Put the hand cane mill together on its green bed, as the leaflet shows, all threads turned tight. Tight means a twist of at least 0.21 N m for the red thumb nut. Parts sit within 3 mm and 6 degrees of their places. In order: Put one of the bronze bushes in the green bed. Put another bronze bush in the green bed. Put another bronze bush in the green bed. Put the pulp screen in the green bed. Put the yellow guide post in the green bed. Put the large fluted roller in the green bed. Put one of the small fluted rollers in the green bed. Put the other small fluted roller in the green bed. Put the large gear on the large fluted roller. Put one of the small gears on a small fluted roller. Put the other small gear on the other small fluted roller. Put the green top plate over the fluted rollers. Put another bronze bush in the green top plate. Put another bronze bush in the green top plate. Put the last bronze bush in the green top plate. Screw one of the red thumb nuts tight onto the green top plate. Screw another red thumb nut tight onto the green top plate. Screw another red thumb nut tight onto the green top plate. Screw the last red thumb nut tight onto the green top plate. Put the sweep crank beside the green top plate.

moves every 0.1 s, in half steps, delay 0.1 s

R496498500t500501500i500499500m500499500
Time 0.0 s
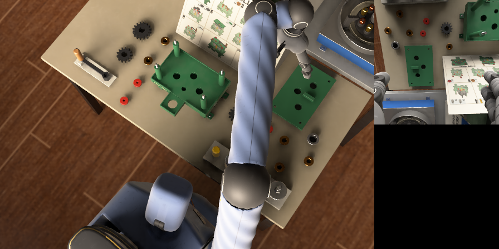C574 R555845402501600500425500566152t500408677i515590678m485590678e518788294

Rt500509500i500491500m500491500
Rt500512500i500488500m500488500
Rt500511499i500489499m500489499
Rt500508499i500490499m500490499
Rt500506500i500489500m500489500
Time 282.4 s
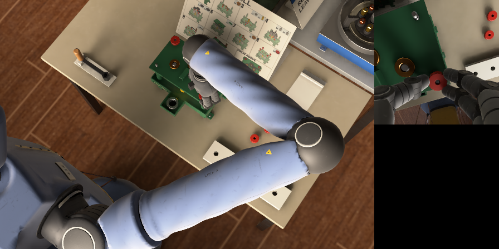C574 R493884386499600500538500407021t500477676i515520677m485520677e552751308

R496496500500598498500t500515494e506516498
R496498500498598500500
R496496500498598500500e508516494
R498496500500596500500
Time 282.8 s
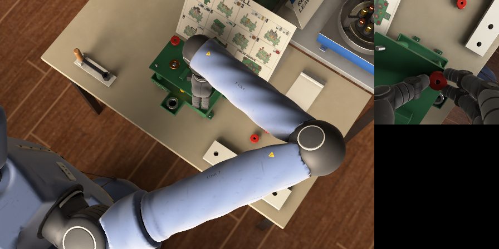C574 R493884386500600500466500406021t500477676i515520677m485520677e553754307

R496496500500596500500e506516494
R496496500500594500500
R496496500498592500500e500498500
R496496500498590500500
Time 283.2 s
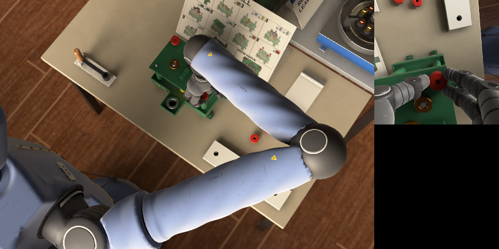C574 R494884386500600500413500451021t500477676i515520677m485520677e553756307

R496496502500592498500e502506498
R496496500500594500500
R496496500500594500500e506516494
R496496502500594500500
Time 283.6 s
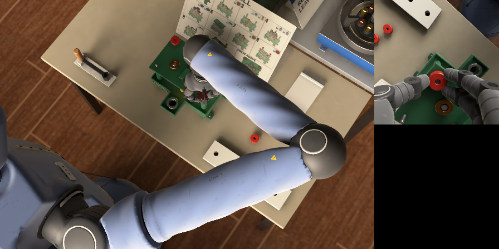C574 R494884386500600500402500518021t500477676i515520677m485520677e554758306

R496496502500594500500e506514494
R496496502500594500500
R496496502500594500500
R498496502500594500500e506516494
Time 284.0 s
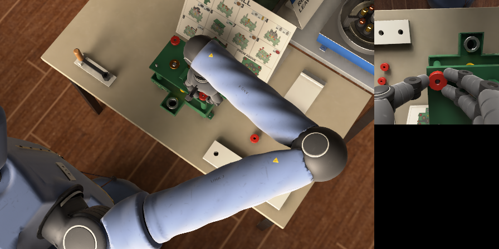C574 R494884386500600500437500578021t500477676i515520677m485519677e555761306

R498496502500594500500
R498496502500594500500e504514494
R498496502500594500500
R498496502500594500500e504516496
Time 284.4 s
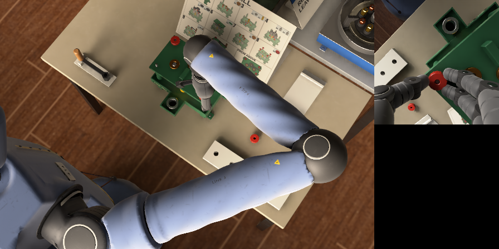C574 R494884385500600500503500600021t500476676i515520677m485519677e556763305

R498496502500578500500
R498496502500540500500
hold
hold
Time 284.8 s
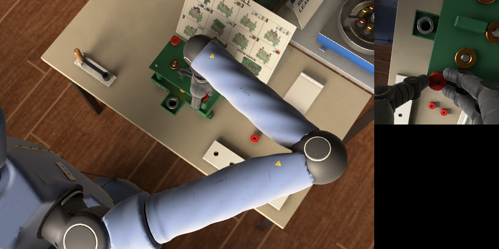C574 R493884385500600500545500589021t500476676i515520677m485519677e556765305

Rt500513495i500492497m500493497e496488500
R500494502500494500500t500505498i500497499m500497499e494472498
R500494502500466500500t500499500i500501500m500501500e490464502
R500494502502436500500t500498500i500502500m500502500
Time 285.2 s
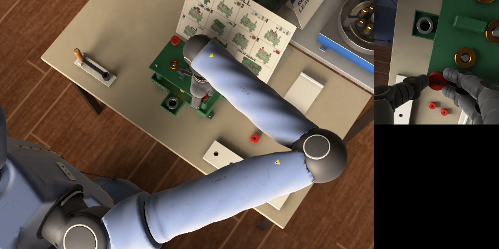C574 R493884385500600500544500590021t500476676i515520677m485519677e555762306

R498494502502420500500t500498500i500503500m500504500e496484498
R498496500500412500500t500498500i500504500m500504500
R498498500500408498500i500503500e498488500
R498498500502406500500
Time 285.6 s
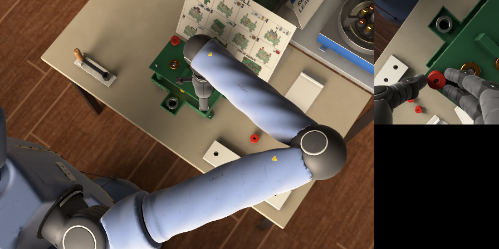C574 R494883386500600500490500600028t500472677i515523677m485523677e554757306

R496496502502408500500i500502501m500503501
R496498500500410500500
R496498500500408500500
R498498500500406500500i500501500
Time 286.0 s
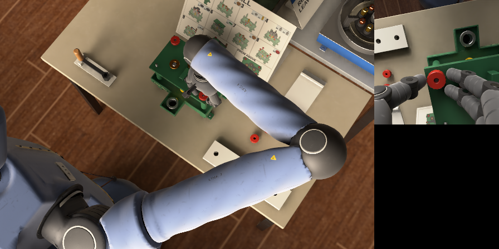C574 R494883386500600500429500570032t500472677i515526678m485526678e553755307

R498496500500406500500m500501500
R496496500502404500500e494490502
R496496500502404500500
R496496502502402500500e494486502
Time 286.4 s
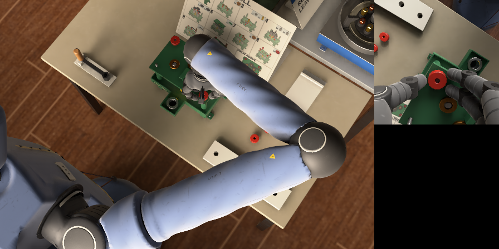C574 R494884386500600500400500506032t500472677i515527678m485527678e553754307

R496498500500402500500
R496498500500402498500
R496496500502402500500e494490502
R496496500502402500500
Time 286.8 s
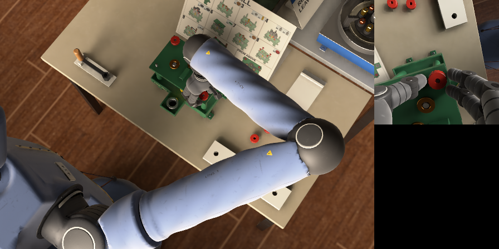C574 R494884386500600500428500431033t500472677i515527678m485527678e551749308

R496496498502404500500e494486500
R494498498500404500500
R496498498500402500500e494486502
R498498498502402500500
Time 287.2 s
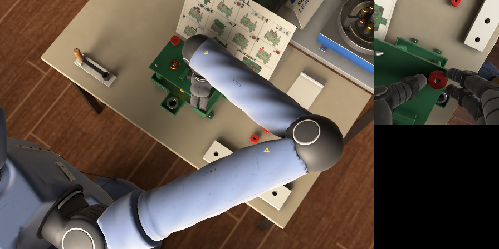C574 R493883386500600500484500401033t500472677i515527678m485527678e549747309

R496496498502402500500e494486500
R496496498500402500500
R496496500500412500500
R498498500500448500500
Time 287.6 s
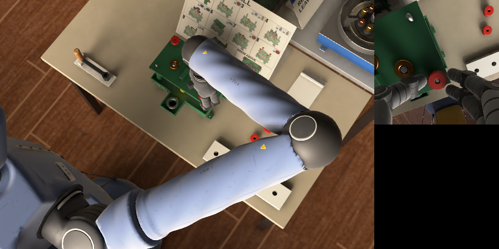C574 R493883386500600500561500421033t500472677i515527678m485527678e547742310

R498498498500482500500
hold
hold
R498498500t500505500i500495500m500495500
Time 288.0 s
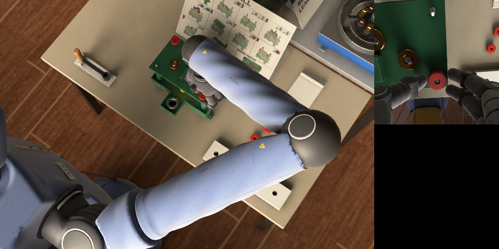C574 R493883386500600500573500431033t500472677i515527678m485527678e547742310

R498500500i500497500m500497500e510518494
Rt500506498i500495499m500495499e510520494
Rt500513495i500490497m500490497
Rt500521491i500484494m500485494
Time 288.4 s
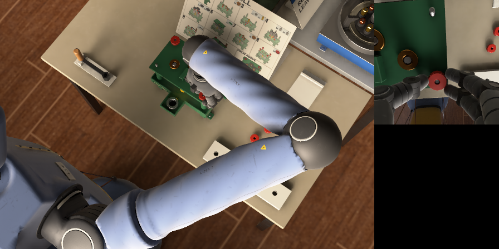C574 R493884386500600500573500431024t500476676i515522678m485522678e548744309

R498498498500508500500t500521491m500486495e508514494
R498496500500540498500t500522491i500485495m500485495e516530490
R500496500500576498500
R500496500500594500500e512524490
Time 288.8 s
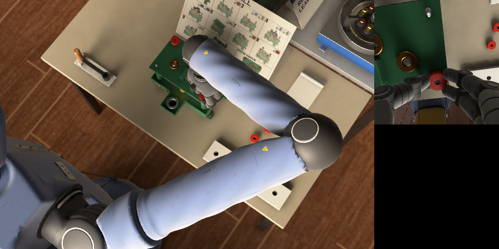C574 R493884386500600500557500418020t500478675i515520677m485520677e550749309

R498498500500598500500
R498498500500598498500e508518496
R498496500498598498500
R498496500498596500500e508518494
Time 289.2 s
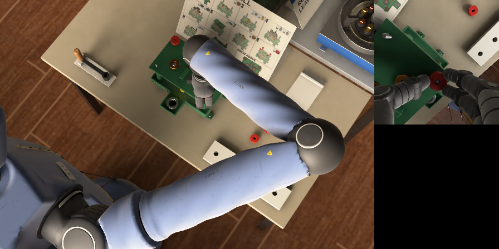C574 R493884386500600500497500400020t500478675i515520677m485520677e551751308

R498498500500596500500
R498498500500596500500e508516492
R498496500500596500500
R498496500500596498500
